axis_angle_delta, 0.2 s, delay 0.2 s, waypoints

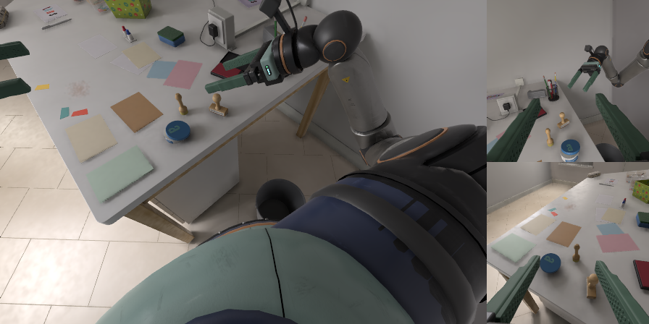R 430 -188 945, 67 56 -49, 60 -80 -9, 80. L 484 107 1045, -8 -99 -7, -100 8 -3, 80. Camera 95 -35 1224, 40 -26 -88, -53 -85 0

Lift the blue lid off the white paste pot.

right position: 1.1 5.1 -8.1; rotation: 0.17 -0.61 -0.77 1.5
left position: 0.0 0.0 0.0
